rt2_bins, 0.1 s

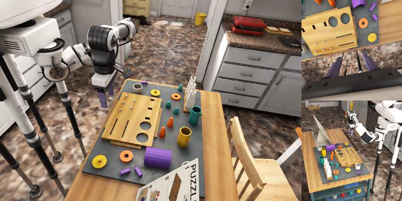R 534 -141 231, -1 0 -100, 0 -100 0, 62. Base. Camera 748 -619 672, -9 75 -66, 98 17 7

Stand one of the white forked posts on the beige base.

0 140 138 126 128 128 128 111 128 128 128
